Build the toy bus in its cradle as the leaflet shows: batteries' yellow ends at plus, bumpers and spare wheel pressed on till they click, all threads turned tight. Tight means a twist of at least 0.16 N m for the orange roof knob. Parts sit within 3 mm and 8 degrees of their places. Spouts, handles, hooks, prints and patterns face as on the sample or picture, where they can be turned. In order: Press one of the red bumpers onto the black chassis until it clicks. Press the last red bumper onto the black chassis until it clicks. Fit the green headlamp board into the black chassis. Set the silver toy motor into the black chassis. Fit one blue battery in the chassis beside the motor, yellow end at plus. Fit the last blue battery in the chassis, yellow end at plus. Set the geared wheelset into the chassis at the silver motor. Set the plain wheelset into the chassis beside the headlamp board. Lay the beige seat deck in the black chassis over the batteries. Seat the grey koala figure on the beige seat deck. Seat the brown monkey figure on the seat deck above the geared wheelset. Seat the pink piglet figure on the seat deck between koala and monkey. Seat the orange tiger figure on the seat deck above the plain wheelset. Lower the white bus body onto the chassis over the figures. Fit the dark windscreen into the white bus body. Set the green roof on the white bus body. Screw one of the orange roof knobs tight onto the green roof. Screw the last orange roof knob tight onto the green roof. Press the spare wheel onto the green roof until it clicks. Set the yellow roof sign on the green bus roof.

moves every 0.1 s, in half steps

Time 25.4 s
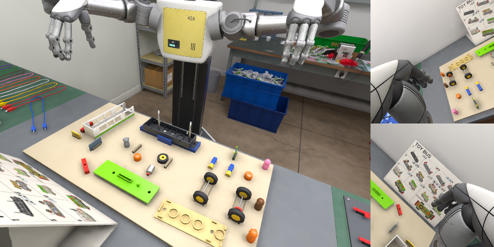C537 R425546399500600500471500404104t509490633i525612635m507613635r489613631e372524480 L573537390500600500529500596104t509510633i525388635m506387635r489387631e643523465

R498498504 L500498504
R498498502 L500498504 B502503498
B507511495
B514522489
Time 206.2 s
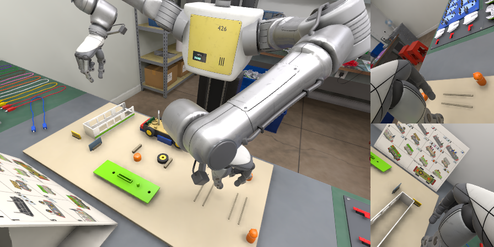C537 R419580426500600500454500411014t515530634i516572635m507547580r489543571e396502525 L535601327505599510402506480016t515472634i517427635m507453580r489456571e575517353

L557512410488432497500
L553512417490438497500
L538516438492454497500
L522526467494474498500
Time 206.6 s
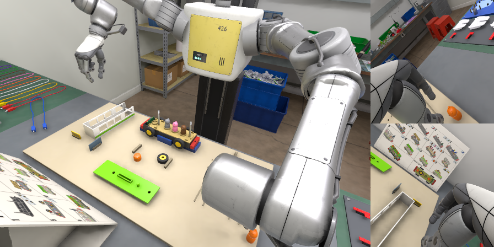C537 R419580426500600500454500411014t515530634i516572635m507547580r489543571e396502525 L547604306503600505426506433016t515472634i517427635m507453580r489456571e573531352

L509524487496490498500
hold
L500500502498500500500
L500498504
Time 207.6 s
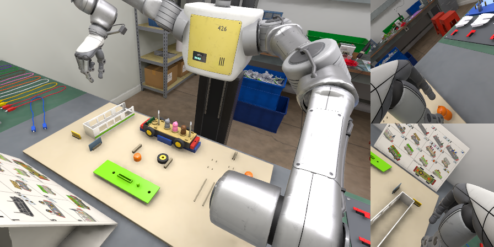C537 R419580426500600500454500411014t515530634i516572635m507547580r489543571e396502525 L548607304504600503429505429016t515472634i517427635m507453580r489456571e572534352

L500498504
hold
hold
L502514502500502500500
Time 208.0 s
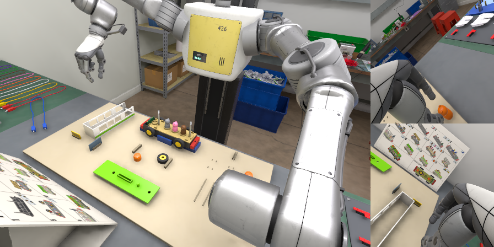C537 R419580426500600500454500411014t515530634i516572635m507547580r489543571e396502525 L547607304504600503429505429016t515472634i517427635m507453580r489456571e572534352

L502530502
L504534502
L504530502
L502526504
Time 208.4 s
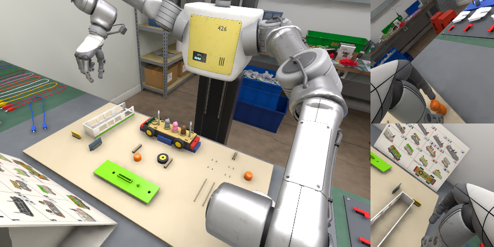C537 R419580426500600500454500411014t515530634i516572635m507547580r489543571e396502525 L548614304504600503429505430016t515472634i517427635m507453580r489456571e570539352

L502522504
L502512504
hold
hold
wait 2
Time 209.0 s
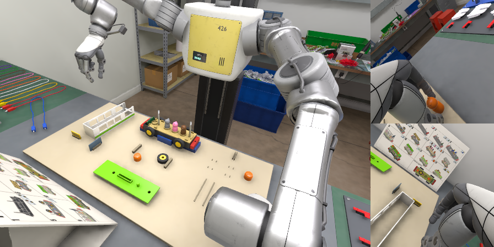C537 R419580426500600500454500411014t515530634i516572635m507547580r489543571e396502525 L547617304504600503429505430016t515472634i517427635m507453580r489456571e570541352

Lt501497500i500501500
Lt501494500i500504500
Li500504500
Lt501495500i500504500
Lt501496500i500505500
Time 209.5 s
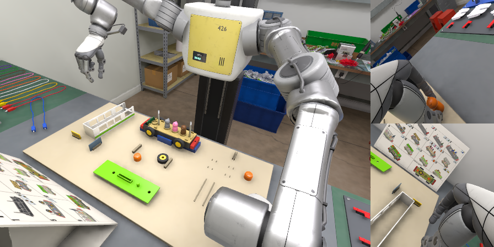C537 R419580426500600500454500411014t515530634i516572635m507547580r489543571e396502525 L547617304504600503429505430008t516466634i517431635m507453580r489456571e570541352

Lt501496500
Lt500499499i500502499
Lt501494498i501505498m500500499r500500499
Lt501490497i502509497m500500496r500500497
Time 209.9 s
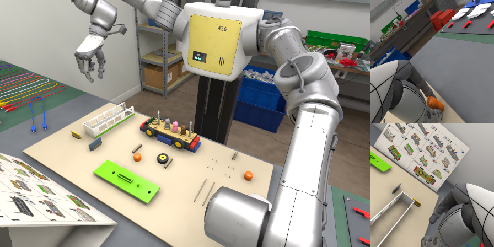C537 R419580426500600500454500411014t515530634i516572635m507547580r489543571e396502525 L547617304504600503429505430006t516465634i517433635m507453579r489456571e570541352

Lt501490497
Lt500490497i501509497m500500497r500500497
Lt501491497m500500497r500500497
Lt500491497i501510497m500500497r500500497
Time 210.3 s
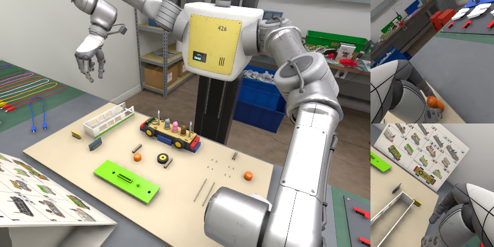C537 R419580426500600500454500411014t515530634i516572635m507547580r489543571e396502525 L547617304504600503429505430005t516464634i517433635m507453574r489456567e570541352

Lt500490497m500500497r500500497
Lt501490497m500500497r500499497
L502496504t501490497m500500497r500499497
L500476506t500490497m500500497r500499497
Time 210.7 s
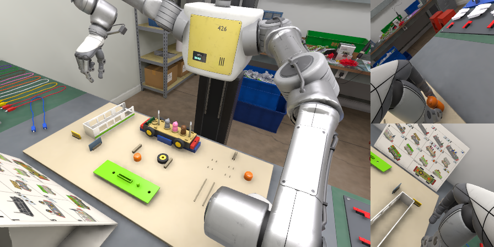C537 R419580426500600500454500411014t515530634i516572635m507547580r489543571e396502525 L547617305504600503429505430005t516464634i517433635m507453571r489455563e570541352

L493454514t500490497m500500497
L473448544500496500500t500490497m500499498r500499498
L452454573502492500500t500490497e510448501
L439458590502490500500t500490497r500498499
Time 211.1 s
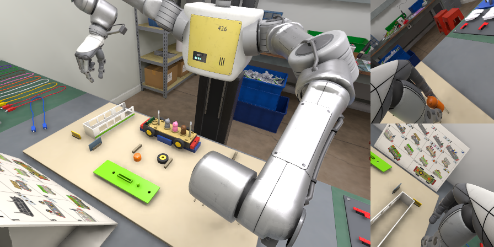C537 R419580426500600500454500411014t515530634i516572635m507547580r489543571e396502525 L540607315504600503431505428005t516464634i517433635m507452568r489454561e574530352

L434458594502490500500t500490497
L434460596502490502500t500490497
L434460596502490502500t500490497
L434458596502490500500t500490497
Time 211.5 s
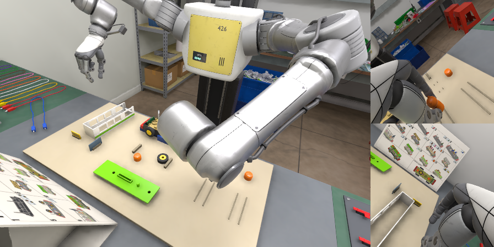C537 R419580426500600500454500411014t515530634i516572635m507547580r489543571e396502525 L525598336504600503436504423005t516464634i517433635m507452568r489453560e574522352

L434460596502488500500t500490497i502510497
L434460596502488502500t500490497e468478508
L434460596502490502500t500490497
L434460594502490500500t500490497
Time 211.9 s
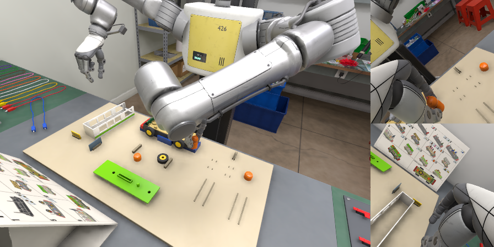C537 R419580426500600500454500411014t515530634i516572635m507547580r489543571e396502525 L510589356504600503442504418005t516464634i517433635m507452568r489453560e569516354

L432460596504490500500t500490497
L432460596504490502500t500490498
L434460596502490502500t500490498
L434460596502488502500t500490497e447480521
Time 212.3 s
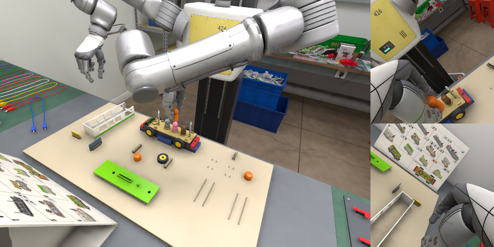C537 R419580426500600500454500411014t515530634i516572635m507547580r489543571e396502525 L497582374504600504448505415005t516464634i517433635m507452568r489453560e559512358

L434462596502488502500t500490497
L432470596502490502500t500490497
L434488594502490502500t500490497
L449534575502492500500t500490497
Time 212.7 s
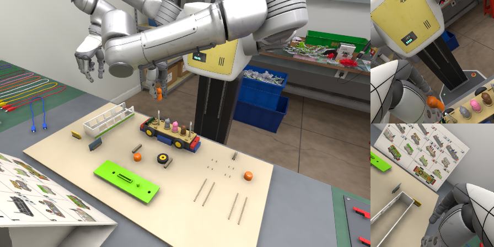C537 R419580427500600500454500411014t515530634i516572635m507547580r489543571e396502525 L481577397504600504455505411005t516464634i517433635m507452568r489453560e547508363

L465578550500494500500t500490497
L482602525t500490497
L497602508t500490497
L502582504t500490497m500500499
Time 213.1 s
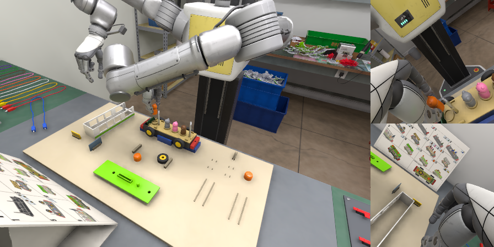C537 R419580426500600500454500411014t515530634i516572635m507547580r489543571e396502525 L477598401504600504457506410005t516464634i517433635m507452568r489453560e539520364

L504552502t500490497
L502526502t500490497
L502506502500500502500t500490497
Lt500490497
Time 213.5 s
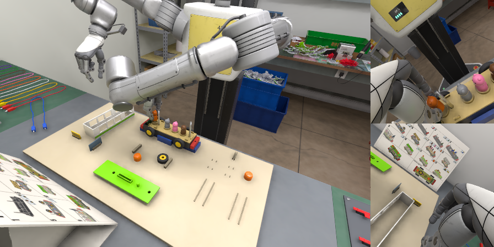C537 R419580427500600500454500411014t515530634i516572635m507547580r489543571e396502525 L477603402503600505457506410005t516464634i517433635m507452567r489453560e538525364

Lt500490497
Lt500490497
Lt500490497
L504500500t500490497
Lt500490497
L504498500t500490497
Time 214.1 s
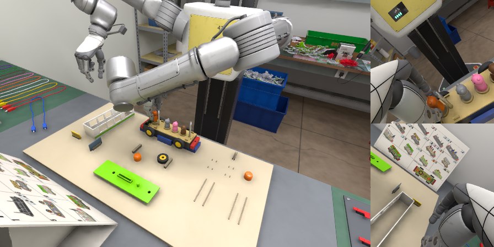C537 R419580426500600500454500411014t515530634i516572635m507547580r489543571e396502525 L477603401503600505457506410005t516464634i517433635m507452567r489453560e539525364

Lt500490497
Lt500490497
Lt500490497
L502500500500498500500t501490497
L500504500t501490497
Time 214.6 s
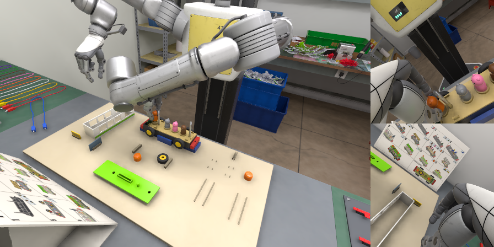C537 R419580426500600500454500411014t515530634i516572635m507547580r489543571e396502525 L477603401503600505457506410005t516464634i517433635m507452567r489453560e539525364

L502508502500498500500t501490497
L502510502t501490497e496504502
L502512502t501490497e492502504
L502510502t501490497e494508502
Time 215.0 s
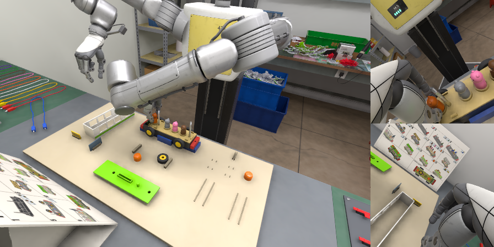C537 R419580426500600500454500411014t515530634i516572635m507547580r489543571e396502525 L477606402503600505458506409005t516464634i517433635m507452567r489453560e538526364

L502508500t501490497
L504504500
L504502500
hold
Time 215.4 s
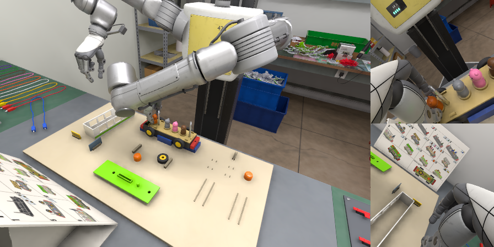C537 R419580426500600500454500411014t515530634i516572635m507547580r489543571e396502525 L477607401503600505458506409005t516464634i517433635m507452567r489453560e538527364

hold
Lt501493498i501508498
Lt500498499i500503499
Lt500501500i500499500
hold
Li500499500
Lt500501500i500499500
Lt500502500i500498500
hold
Lt500503500m500501503r500501502
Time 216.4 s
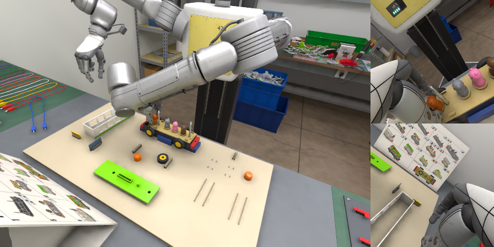C537 R419580426500600500454500411014t515530634i516572635m507547580r489543571e396502525 L477607401503600505458506409010t516467634i517429635m507452567r489453560e538527364

Lm500501506r500503506
Lt499502500i499500500m499500507r500503507
Lm499500507r500502507
L502496502t500501500m499500506r500501505
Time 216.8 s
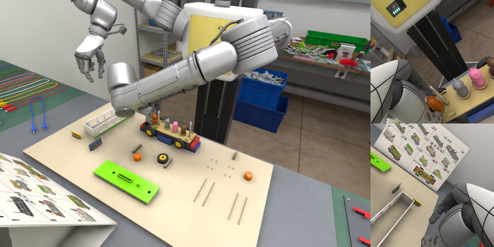C537 R419580426500600500454500411014t515530634i516572635m507547580r489543571e396502525 L477607401503600505458506409012t515469634i516429635m507453576r489456569e538527364

L502484502m500501504
L502470502m500500502r500500502
L504464500m500500502
L504464502
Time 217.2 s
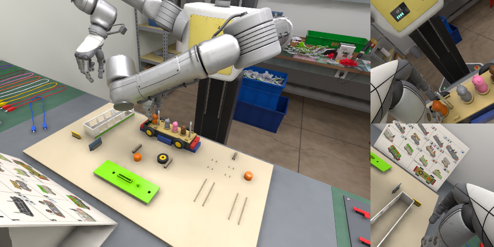C537 R419580426500600500454500411014t515530634i516572635m507547580r489543571e396502525 L477601401503600505458506409012t515470634i516429635m507453579r489457571e539524364

L502464502
L502468502
L502480500
hold
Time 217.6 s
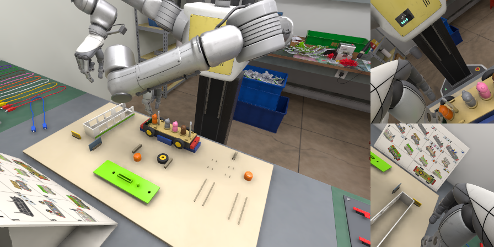C537 R419580426500600500454500411014t515530634i516572635m507547580r489543571e396502525 L477596401503600505458506409012t515470634i516429635m507453580r489457571e540520364

hold
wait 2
Rt499496501i500506502m499500505
Rt497484503i500519503m499504523
Rt495471501i506531501m498528546
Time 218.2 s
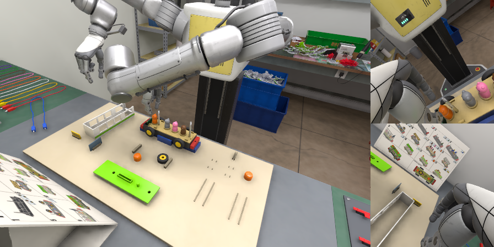C537 R419580426500600500454500411023t514524636i516580637m507546588r489543571e396502525 L477596401503600505458506409012t515470634i516429635m507453580r489457571e540520364

Rt495467498i506529498m499554547
Rt496476496i507521497m500559529
Ri505510498m502536507
Rm502517500
